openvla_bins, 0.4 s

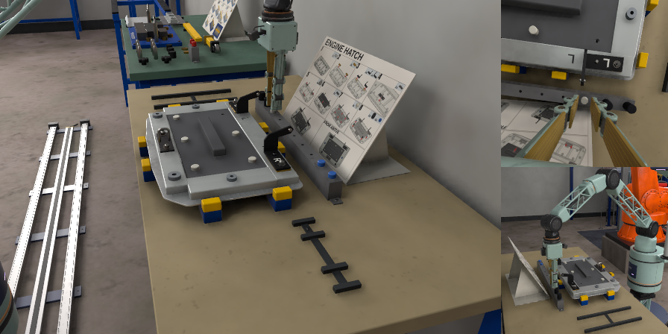R 73 -206 1349, -1 88 48, -28 -46 84, 32. Camera 558, 0 -88 -48

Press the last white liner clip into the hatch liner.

128 135 132 128 128 128 48
